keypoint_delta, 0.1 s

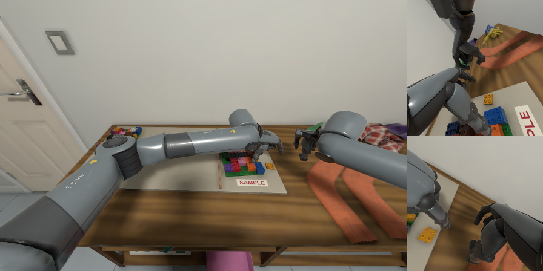R 384 405 412, 0 100 0, 34 0 94, 21, tips 17 20 107, 26 72 109, 6 44 75, -13 40 66. L 257 416 409, 17 98 6, -94 18 -30, 70, tips 16 13 122, 29 -105 124, 6 -44 75, -13 -40 66. Base. Head 3 38. Camera 506, 0 61 79, 100 0 0

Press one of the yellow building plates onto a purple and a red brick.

R493502500t500500500i500500500m500500500r500500500 L480499510513496503481504493t500486501i498514501m500500500r500500500 B500500500
